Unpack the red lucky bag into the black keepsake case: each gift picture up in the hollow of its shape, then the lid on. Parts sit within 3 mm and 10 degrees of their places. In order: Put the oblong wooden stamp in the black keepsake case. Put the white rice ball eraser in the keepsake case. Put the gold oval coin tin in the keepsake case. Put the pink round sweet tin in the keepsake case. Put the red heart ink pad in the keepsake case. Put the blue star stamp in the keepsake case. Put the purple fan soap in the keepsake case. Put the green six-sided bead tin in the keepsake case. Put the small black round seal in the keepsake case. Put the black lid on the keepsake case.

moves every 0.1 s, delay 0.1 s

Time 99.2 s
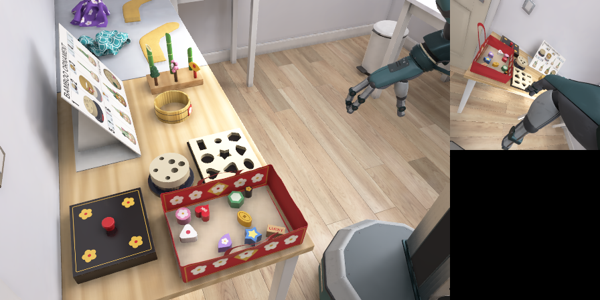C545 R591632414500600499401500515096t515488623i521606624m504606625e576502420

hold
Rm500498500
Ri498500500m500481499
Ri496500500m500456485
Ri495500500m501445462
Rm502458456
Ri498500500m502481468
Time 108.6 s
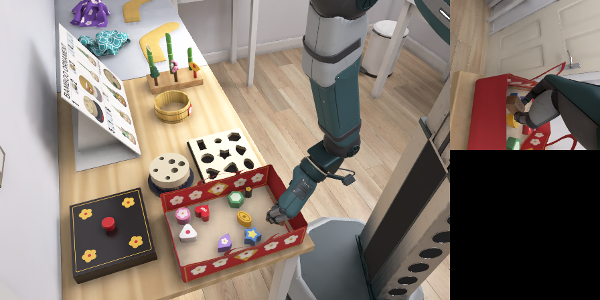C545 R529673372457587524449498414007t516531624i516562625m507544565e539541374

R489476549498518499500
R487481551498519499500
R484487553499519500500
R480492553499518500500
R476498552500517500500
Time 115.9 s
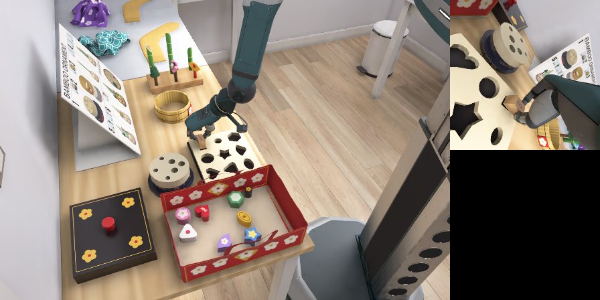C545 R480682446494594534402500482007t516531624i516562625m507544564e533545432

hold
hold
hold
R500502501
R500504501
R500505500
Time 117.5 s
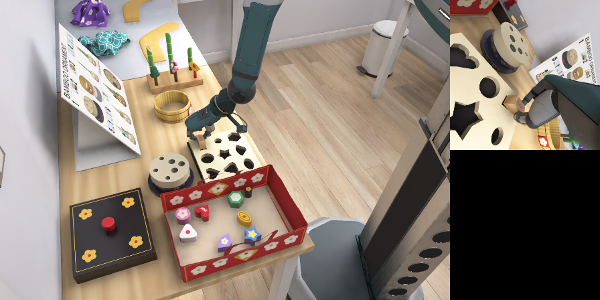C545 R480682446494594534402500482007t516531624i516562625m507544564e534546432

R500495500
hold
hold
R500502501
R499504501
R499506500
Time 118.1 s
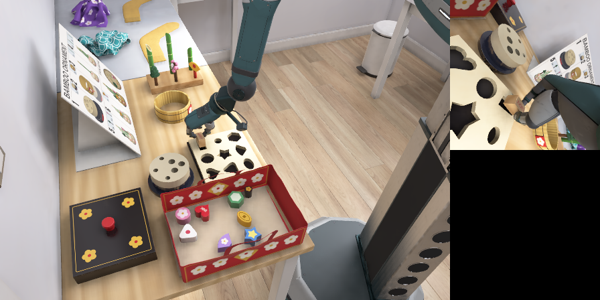C545 R480682446494594534402500482007t516531624i516562625m507544564e533546432

R500506500
R500506500
R500505500
hold
hold
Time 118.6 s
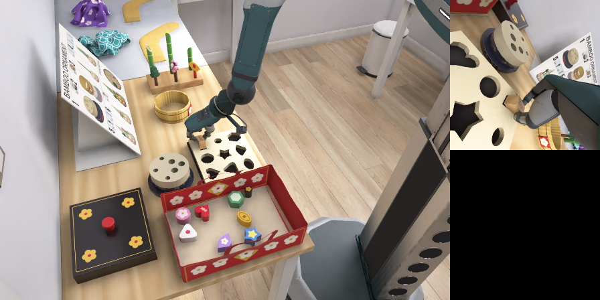C545 R480684446494594533402500482007t516531624i516562625m507544564e534548432

hold
R500498501
R500494501
R500492501
R500492500
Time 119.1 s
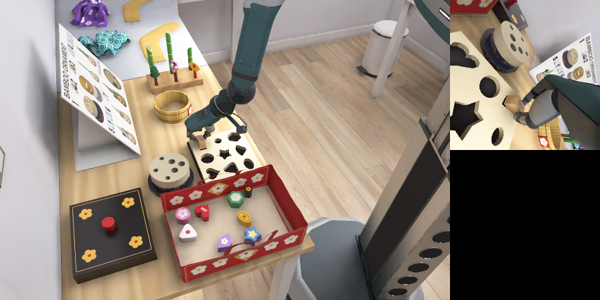C545 R480683446494594534402500482007t516531624i516562625m507544564e534547432

R500495500
hold
hold
R500500500504496501500
R500500499507492503500
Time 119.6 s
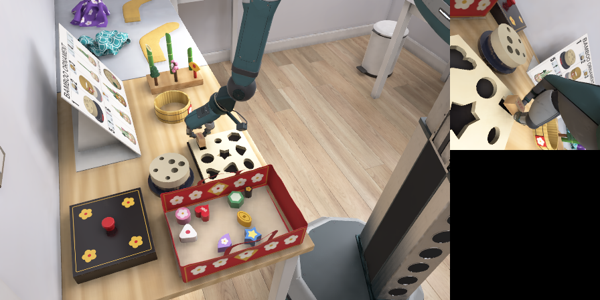C545 R480681446494594534402500481007t516531624i516562625m507544564e533545432

R500501499510490504500
R501501499512489505500
R501502499511490505500
R500502499508493504500
R500502500503498502500
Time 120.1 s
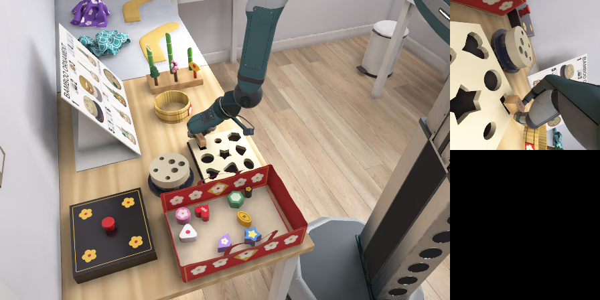C545 R480681446479585548407498464007t516531624i516562625m507544564e534549430

R500502501498502500500
R500501502494506498500
R500500502490509497500
R500500503488511496500
R500500503488512497500
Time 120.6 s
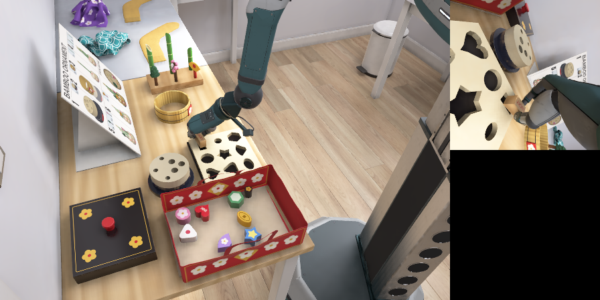C545 R480682447483588544405497470007t515531624i516562625m507544564e534548431

R500501502490511498500
R500501502492508498500
R500500501496505499500
hold
R501499499501499500500
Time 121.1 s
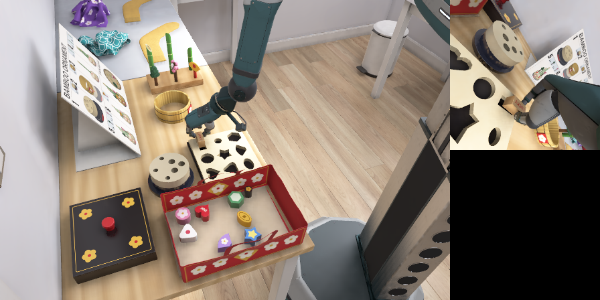C545 R480682447493595531401497487007t515531624i516562625m507544564e534546433

R501497498502498500500
R500497497502497500500
R500498496502497500500
R501499497502498500500
hold
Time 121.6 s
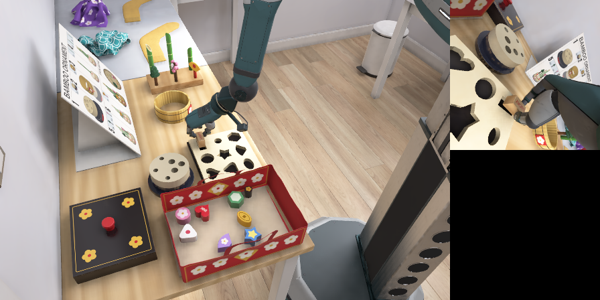C545 R480681446492594533401497483007t515531624i516562625m507544564e533545432

hold
R500500500500500500500
hold
R500502499501499500500
R499504499502498500500
R500506499
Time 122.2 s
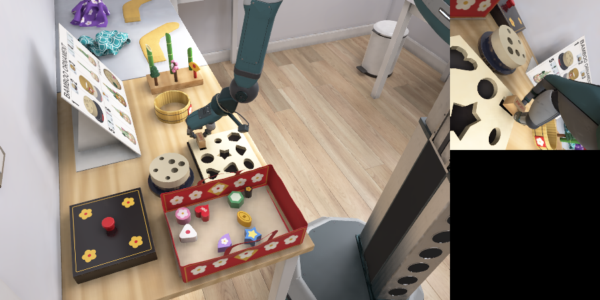C545 R481681446491593534402497481007t515531624i516562625m507544564e533546432

R500506500
R500506500
R501506499t501505499i501495498m500501499
Rt500502500i500498500m500501500
Rt500499500i500501500m500499500
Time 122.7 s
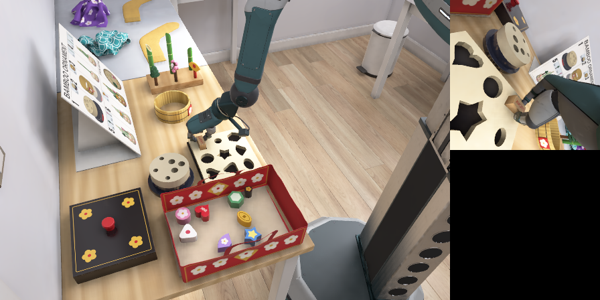C545 R481685445491593535402498480008t516530624i516562625m507544564e534549431

Rt500497500i500503500m500499501
Rt500495500i500505500
hold
Rt500498500i500504500m500500502
Rm500500506
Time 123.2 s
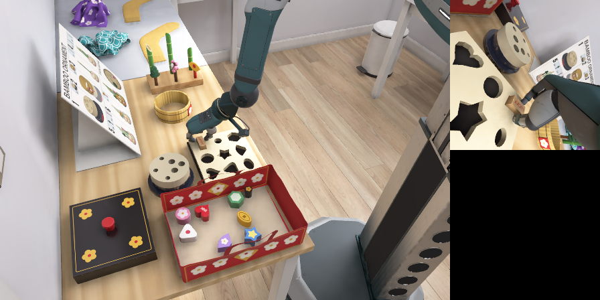C545 R481685445491593535402497480015t515526624i516567626m507544565e534549431

Rm500500506
Rm500500506
Rm500500502
Rm500500502
Rm500500502
R500499500
R500489499500500500500
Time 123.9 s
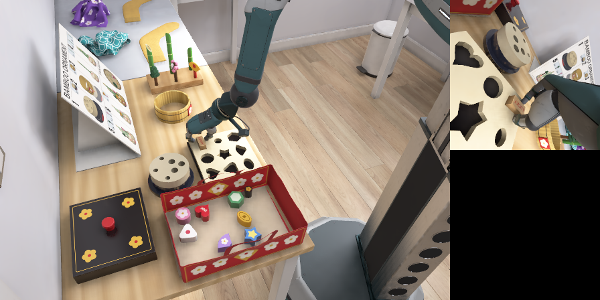C545 R481685445491593535402497481016t515525624i516569626m507543573e534549431

R501477497
R505468489498500500500
R509463480497499500500t500493500i500506500
R512463472497498500500t500488500i500511500
R515465466498496500500m500500501
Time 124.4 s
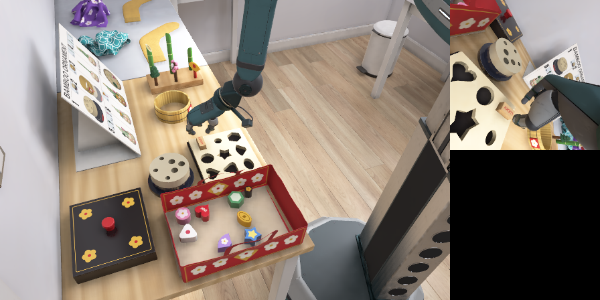C545 R483670439490594532402496480020t515523624i516572626m507543574e530531428

R517467461498494500500
R517469459499492500500
R516473457500491499500
R516475456500490499500
R516476454500488500500
